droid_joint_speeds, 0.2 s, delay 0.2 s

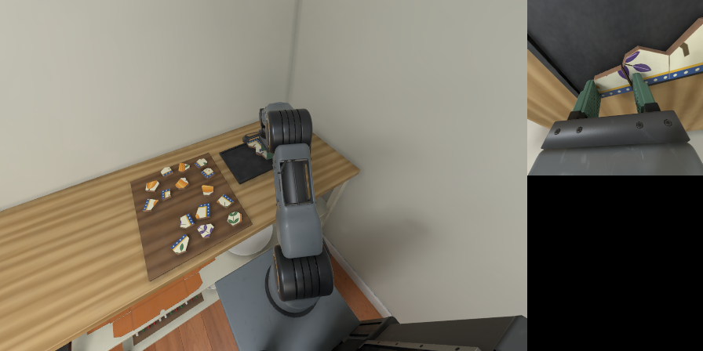R joints 24 45 78 0 57 74, 563 -222 40, 0 0 -100, 99 -13 0, 52. Torso joints 462. Base. Camera 6 127 646, 56 -33 -76, -51 -86 0

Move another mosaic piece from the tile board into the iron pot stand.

[0.01, 0.01, -0.01, -0.01, -0.04, 0.00, 0.29, 0.000, 0.000, 0.000, 0.00]
